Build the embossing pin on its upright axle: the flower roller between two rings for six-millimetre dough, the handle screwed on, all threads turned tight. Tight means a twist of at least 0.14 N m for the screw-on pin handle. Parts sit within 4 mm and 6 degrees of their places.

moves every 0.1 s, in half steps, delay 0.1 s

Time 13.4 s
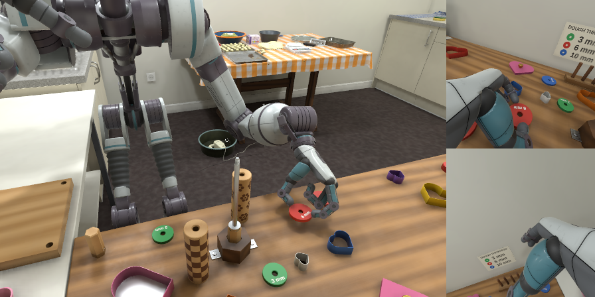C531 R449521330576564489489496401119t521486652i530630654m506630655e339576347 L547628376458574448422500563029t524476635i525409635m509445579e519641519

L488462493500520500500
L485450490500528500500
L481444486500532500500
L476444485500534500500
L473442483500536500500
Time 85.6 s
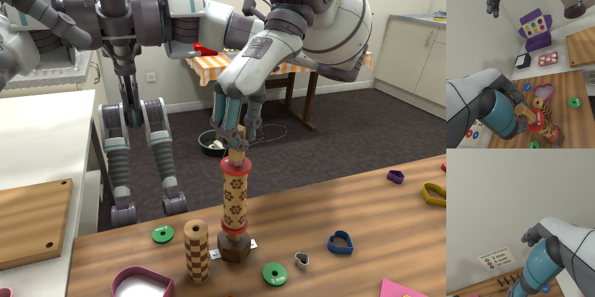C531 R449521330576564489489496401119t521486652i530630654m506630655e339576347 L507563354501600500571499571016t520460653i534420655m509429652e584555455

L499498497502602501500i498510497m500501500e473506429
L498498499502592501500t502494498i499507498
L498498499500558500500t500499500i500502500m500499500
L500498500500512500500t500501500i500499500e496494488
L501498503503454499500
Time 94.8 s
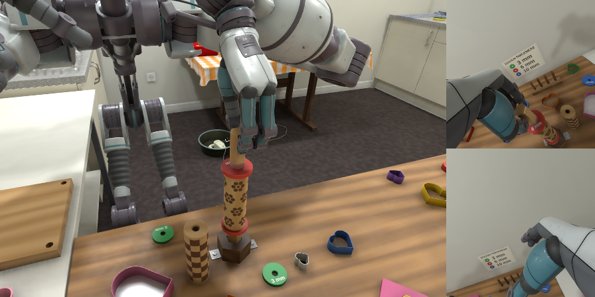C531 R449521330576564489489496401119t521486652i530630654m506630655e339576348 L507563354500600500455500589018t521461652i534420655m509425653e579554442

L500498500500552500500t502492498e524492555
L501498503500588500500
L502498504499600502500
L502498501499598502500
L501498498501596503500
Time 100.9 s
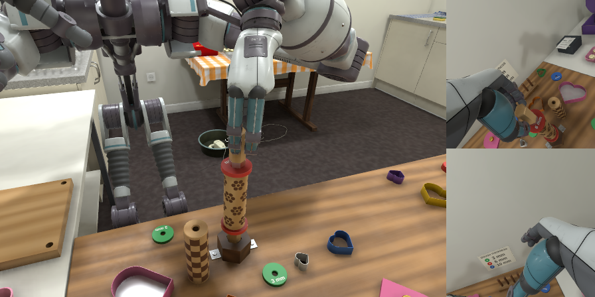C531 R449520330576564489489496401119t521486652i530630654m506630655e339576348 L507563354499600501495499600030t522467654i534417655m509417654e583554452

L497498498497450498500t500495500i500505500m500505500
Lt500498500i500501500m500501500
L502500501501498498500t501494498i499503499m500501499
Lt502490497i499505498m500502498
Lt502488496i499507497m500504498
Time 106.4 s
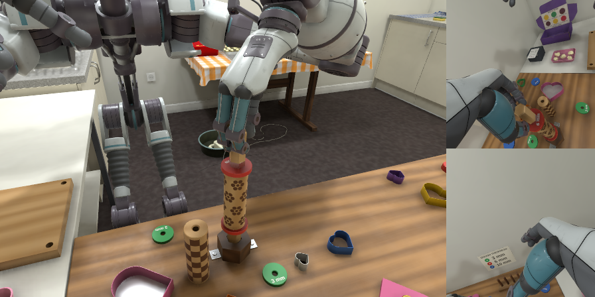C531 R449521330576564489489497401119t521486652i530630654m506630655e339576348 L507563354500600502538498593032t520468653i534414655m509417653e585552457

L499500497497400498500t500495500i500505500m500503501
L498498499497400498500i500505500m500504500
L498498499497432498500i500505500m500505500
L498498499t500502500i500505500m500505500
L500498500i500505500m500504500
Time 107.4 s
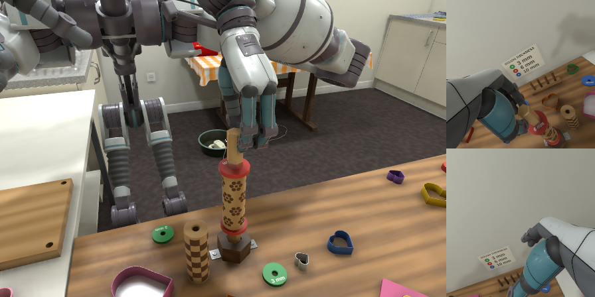C531 R449521330576564489489496401119t521486652i530630654m506630655e339576348 L507562354500600500456500590019t521462652i533422654m509423653e579554442

L502500501501552498500e522492551
L502500501500590500500t500498500i500502499m500501500
L503500502501600503500t501496500
L502500501501598503500t501495499i499502499m500502499
L498498499499594502500t500495499i499503500
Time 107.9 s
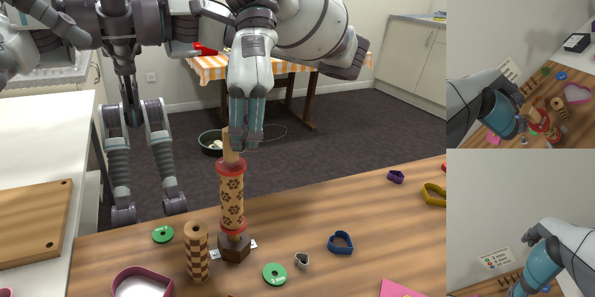C531 R449520330576564489489496401119t521486652i530630654m506630655e339576348 L507563354501600501506499600015t522459652i534424654m509425654e584553454

L496498500499594502500t500495498i499505499m500502499e500510504
L496500502501574503500
L497500505501536503500
L498498503500496500500
Lt501498500i500504499m500502500
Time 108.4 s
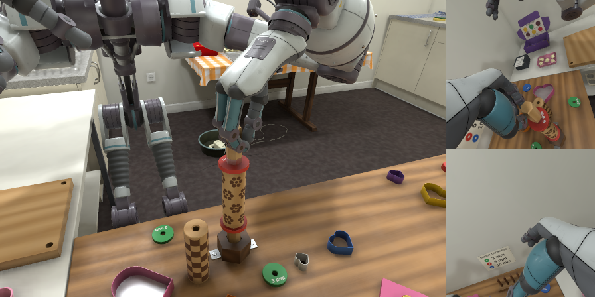C531 R449521329576564489489497401119t521486652i530630654m506630655e339576348 L508563353501600500567500574007t522453650i533424654m509427652e584556455

Lt501497500
L500500500
Li500505499m500502500
Lt501499500i500504499m500501500
L498500503500506500500t501500501i500503500
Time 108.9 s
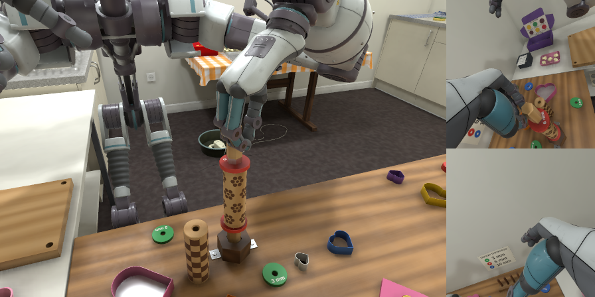C531 R449521330576564489489497401119t521486652i530630654m506630655e339576348 L508562353501600500563500578005t521453651i533426654m509429652e584555456

L497502505501516503500t501499500
L497504505501542503500i500504500
L497504505502572501500t501500500i500504499m500500501
L498502503503594499500t501502501i500504499m500499501
L500502504501602498500
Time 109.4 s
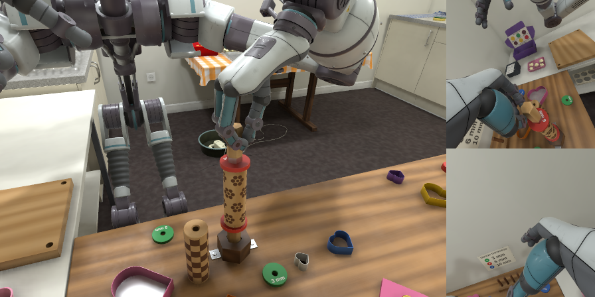C531 R449521330576564489489496401119t521486652i530630654m506630655e339576348 L507563353500600499583500555006t522453651i533424655m509429653e582558452

L500500507501576498500t500504501i500503499m500497501e474504439
L501500510503534499500t500508501i501498499m500492501
L503500514503476499500t500512501i501493500m500489501
L503500514501424498500i501492500m500491501
L502500513500402500500i501493500m500495500
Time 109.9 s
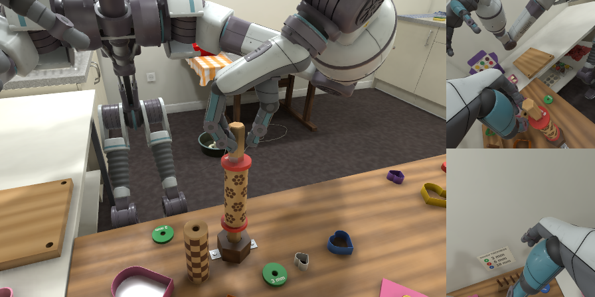C531 R449521329576564490489497401119t521486652i530630654m506630655e339576348 L507563352500600500599500517020t522462653i533422654m509421654e578559441

L500500507499400502500
L500500500499404502500e522474559
L498500496497406501500i500501500
L498500499498406499500e503494507
L499502502498404499500
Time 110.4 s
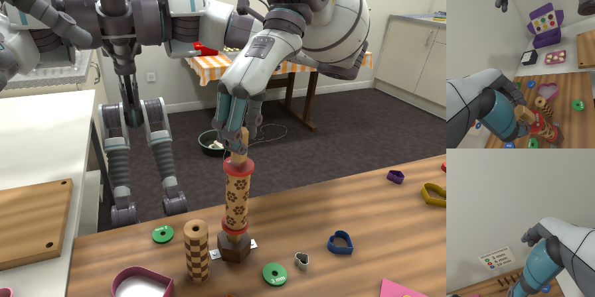C531 R449521330576564489489496401119t521486652i530630654m506630655e339576348 L507563354500600501548499588031t522467653i534415654m509416654e585554457

L500500500497404501500i500501500
L501500498498400499500
L499498497499396497500
L497498498499424497500
L498498499499468497500
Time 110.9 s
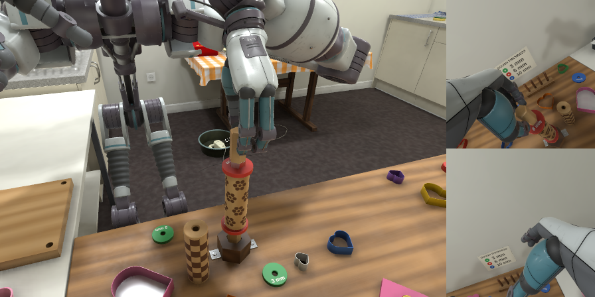C531 R449521330576564489489496401119t521486652i530630654m506630655e339576348 L508563354499600501459499591031t522467653i534416654m509416654e580554444

hold
hold
Lm500501500
L497500498500502500500t500496500i500504500m500504500e503490502
L498500496500506500500t500495500i500507500m500505500e508482510
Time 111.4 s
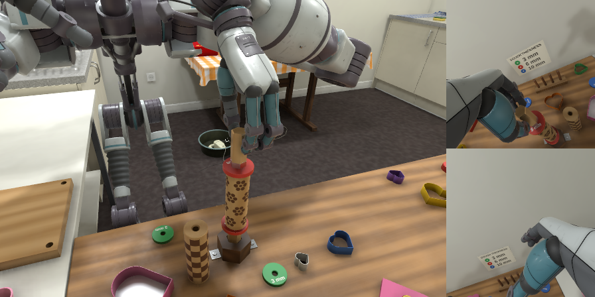C531 R449521330576564489489496401119t521486652i530630654m506630655e339576348 L508563354500600500447500585031t522468653i534416654m509417654e578553440

L499500497500510500500i500505500m500505500e511480516
L502500501500510500500t500501500i500499500m500505500e512480519
L501500503500518500500t500498500i500502500m500502500e513488525
L500500500500534500500t500492498i499505499m500502499
L501500498500542500500t501486496i499509498m500503498
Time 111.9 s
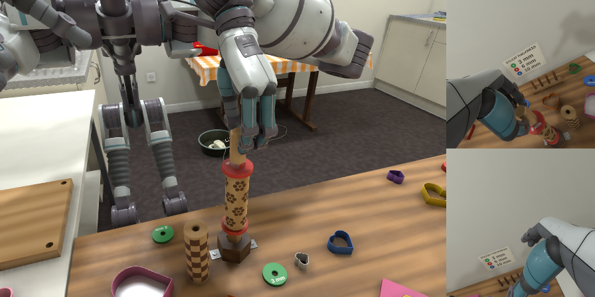C531 R449521330576564489489496401119t521486652i530630654m506630655e339576348 L507563354500600500456500590024t522466654i534419655m509424654e581549444

L500500500499544502500t502483495i499510497m499505497
L500500500499544502500
L500500500499544502500t501492498i499507498m500503499
L499500502499544502500t501498500i499504499m500500501e507514530
L497500501499544502500t501499501m500500501
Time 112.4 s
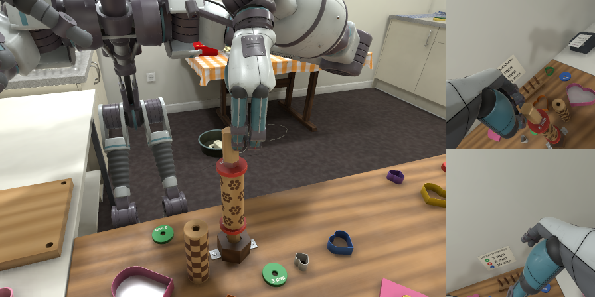C531 R449521330576564489489497401119t521486652i530630654m506630655e339576348 L508563354501600500495500600002t522450649i533427653m508429651e584550454

L499500502500542500500t501501501m500499501
L499498502500542500500t501499500
L497500501502544501500t501498499i500504499m500501499
L496500502502544501500t500497499
L495500504502534501500t500496499i500507499m500504500
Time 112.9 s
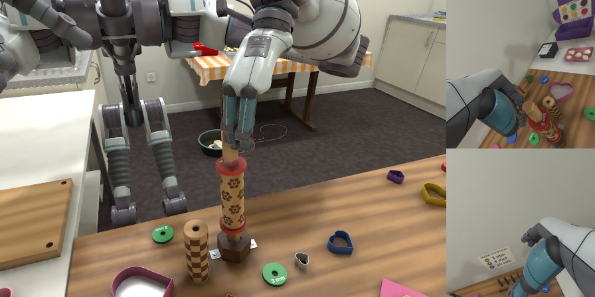C531 R449521330576564489489497401119t521486652i530630654m506630655e339576348 L508563353501600500535500594002t523450650i532426654m508429652e585553458

Lt500496499m500503500
Lm500503500
L496500507500502500500t499512504i502498501m501495502
Li502496501
hold
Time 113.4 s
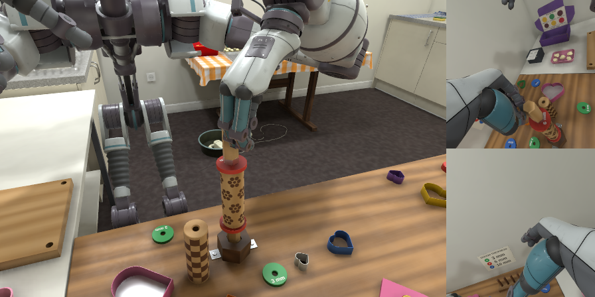C531 R449521330576564489489497401119t521486652i530630654m506630655e339576348 L508563353500600500548500587000t522448650i533429654m509431652e585554458

L492502505m500498501
L497498501500500500500
hold
Li501499500
Li501500500
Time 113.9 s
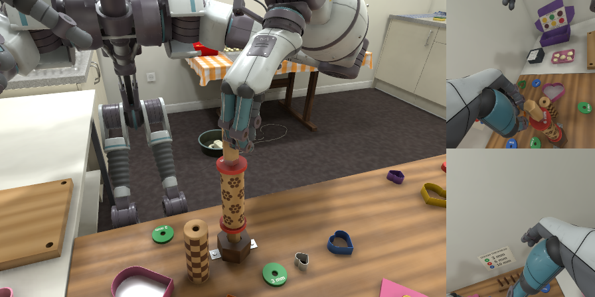C531 R449521330576564489489497401119t521486652i530630654m506630655e339576348 L508562353500600499549501587012t522458653i534425655m509426654e585554458

hold
Li501501500
L492502505502508501500
L490504505502516501500
L490504505503520499500i500502500
L499498502500498500500
hold
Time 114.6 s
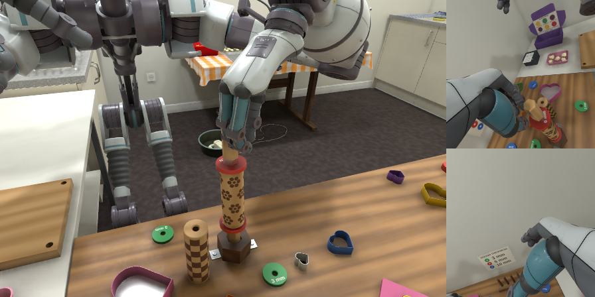C531 R449521330576564489489497401119t521486652i530630654m506630655e339576348 L508562353500600499556501583012t522458653i534426655m509426654e585554457

hold
Li500501499
hold
hold
L492502505503496499500t500501500i501499499m500498500
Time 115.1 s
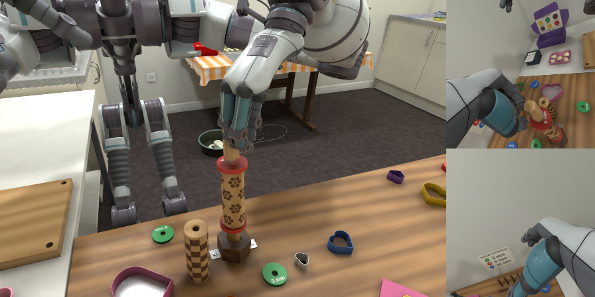C531 R449521330576564489489497401119t521486652i530630654m506630655e339576348 L509562352500600499553501585011t522458653i534426655m509426654e585554458

L490504508503492499500t500505500i501495500m500495500
L491504506503490499500t500508500i500491500m500492500
L498502503502486501500t500502500i499498500m500499500
L500502500500460500500t500502500i499498500m500498500
L501500498500438500500t500504500i500497500m500496500
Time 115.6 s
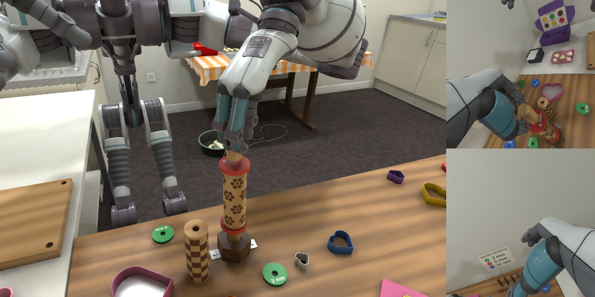C531 R449521330576564489489496401119t521486652i530630654m506630655e339576348 L507563354500600500546500589024t522464653i534419654m509420655e585554458

L500498500500456500500
L500498500498484499500
L500500500
hold
Lt500497500i500501500m500502500
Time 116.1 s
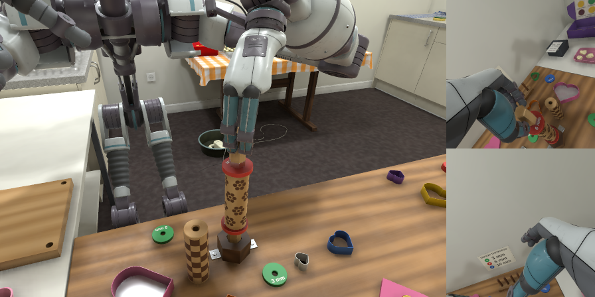C531 R449521330576564489489496401119t521486652i530630654m506630655e339576348 L507563354500600500518500598031t521468653i534416654m509416655e585553457

L499500497500504500500t500494500i500504500m500505500
L499500497500508500500i500508500m500505500
L501500498500510500500t500496500i500504500m500505500
L501500498500512500500t500501500i500499500m500505500
L500500500500522500500t500497499i499502499m500501499
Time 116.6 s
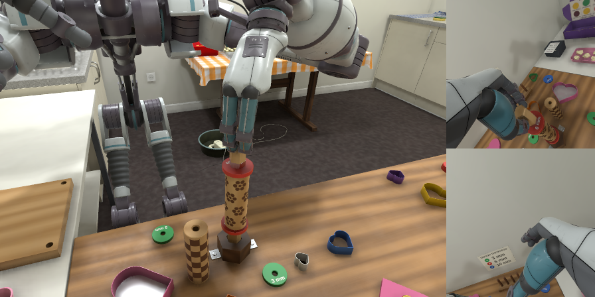C531 R449521330576564489489496401119t521486652i530630654m506630655e339576348 L507563353500600500523500597022t521464653i534421655m509422655e585553457

L500500500500534500500t501490497i499505498m499502498
L500500500500540500500t501484496i499509498m499504498
L500500500502540501500i499509498m500505498e499500497
L500500500502540501500
L500500500500540500500t499486496i498512497m500502499
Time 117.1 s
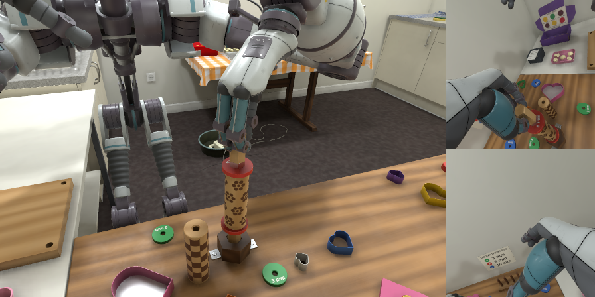C531 R449521330576564489489496401119t521486652i530630654m506630655e339576348 L507563353500600500551500586017t523461653i534419655m509428652e585554457

L500500500500530500500
L500500500500520500500i499512497
L500500500500516500500
L500500500500494500500
hold
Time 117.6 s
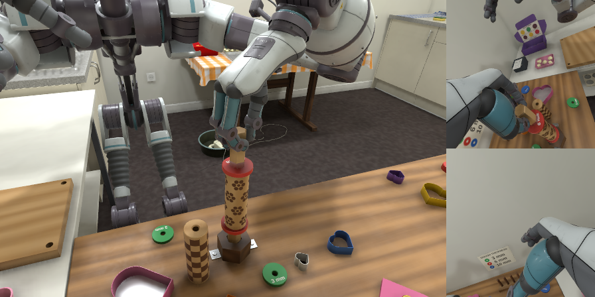C531 R449521330576564489489496401119t521486652i530630654m506630655e339576348 L507563353500600499570501571017t524461653i534419655m509429651e584556455

hold
hold
hold
L500498500500498500500t499493498i499506499
L500496500500494500500t500499500i500500501
L500494500500492500500t500501500i500499500m500499500
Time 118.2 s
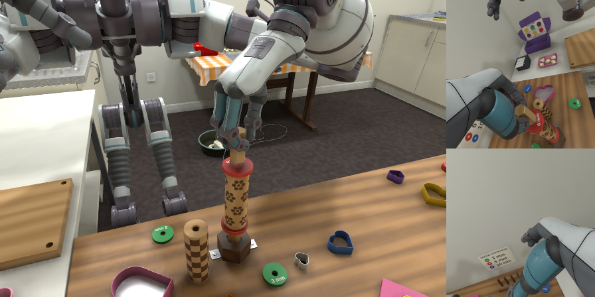C531 R449521330576564489489497401119t521486652i530630654m506630655e339576348 L507563353500600499565501576016t523461653i534419655m509429651e584555456

L500490500501492498500
L500480500501494498500t500501500i500499499m500498500
L500468500500498500500t500501500m500498500
L499456502t500505500i500495500m500494501
L499448506t500508500i500493500m500488502
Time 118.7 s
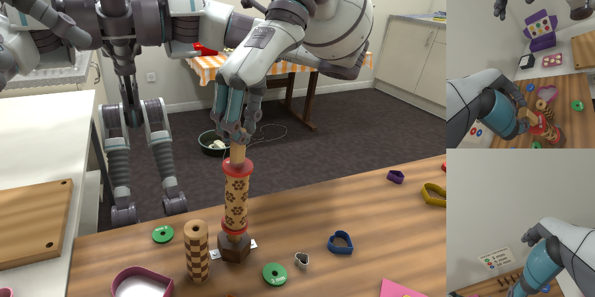C531 R449521330576564489489496401119t521486652i530630654m506630655e339576348 L507558353500600499561500579020t523463653i534417655m509427651e584553455

L495446516t499511500i500491500m500485502
L492450528t499510500i499492500m500486502
L489460540i499496500
L489470545e510478522
L490478539m500498500
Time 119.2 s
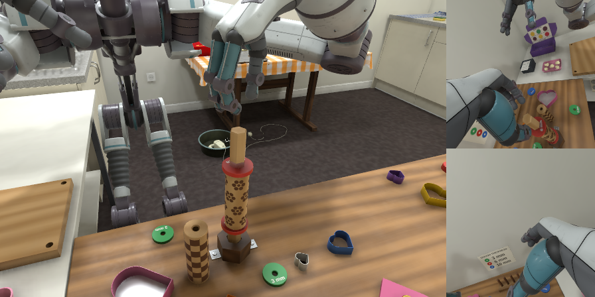C531 R449521330576564489489497401119t521486652i530630654m506630655e339576348 L506545359500600499561501579048t521476653i533406655m509409654e585548454

L494484529
L495494516
hold
hold
hold
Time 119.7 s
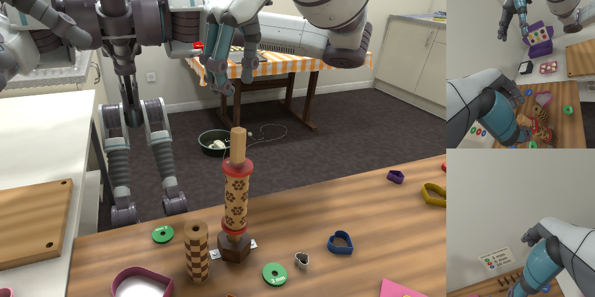C531 R449521330576564489489496401119t521486652i530630654m506630655e339576348 L504541365500600499561501579050t521477653i533406655m509407654e586545457

hold
hold
hold
hold
hold
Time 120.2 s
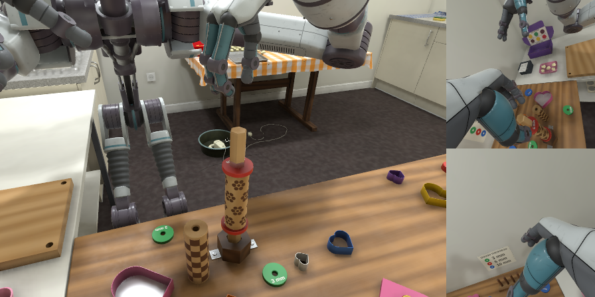C531 R449521330576564489489496401119t521486652i530630654m506630655e339576348 L504541365500600499561500579050t521477653i533406655m509407654e586545457

hold
hold
hold
hold
hold
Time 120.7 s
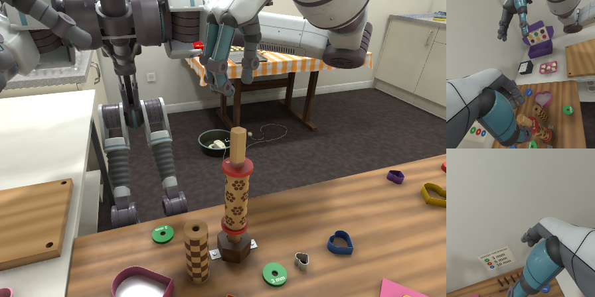C531 R449521330576564489489496401119t521486652i530630654m506630655e339576348 L504541365500600499561500579050t521477653i533406655m509407654e586545457

done
